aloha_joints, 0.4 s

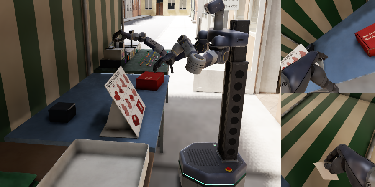R joints 32 69 -24 59 70 -35 -34, 774 -301 1154, 81 24 -53, 51 15 85, 0, tips 15 40 124, 20 51 125, 4 52 125, -12 52 122, -27 49 109. L joints 47 91 -67 128 64 -99 73, 417 137 995, 7 0 -100, -100 1 -7, 96, tips 15 12 123, 21 -104 125, 4 -106 125, -12 -107 122, -28 -103 103. Torso joints 491. Base. Camera 585 1825 1398, -1 -95 -31, -100 1 -1
[0.824, 1.585, -1.163, 2.228, 1.120, -1.721, 1.267, 1.00, 0.015, 0.012, 0.123, 0.021, -0.104, 0.125, 0.004, -0.106, 0.125, -0.012, -0.107, 0.122, -0.028, -0.103, 0.103, 0.554, 1.212, -0.427, 1.033, 1.219, -0.619, -0.594, 0.00, 0.015, 0.040, 0.124, 0.020, 0.051, 0.125, 0.004, 0.052, 0.125, -0.012, 0.052, 0.122, -0.027, 0.049, 0.109, 0.491, 0.000, 0.000, 0.000]

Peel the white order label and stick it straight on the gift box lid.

[0.831, 1.581, -1.165, 2.226, 1.117, -1.715, 1.260, 1.00, 0.015, 0.012, 0.123, 0.021, -0.106, 0.125, 0.004, -0.105, 0.126, -0.012, -0.107, 0.122, -0.028, -0.104, 0.102, 0.550, 1.214, -0.429, 1.029, 1.214, -0.615, -0.591, 0.00, 0.015, 0.051, 0.120, 0.020, 0.041, 0.121, 0.004, 0.051, 0.125, -0.012, 0.049, 0.120, -0.027, 0.049, 0.109, 0.491, -0.068, -0.052, -0.199]
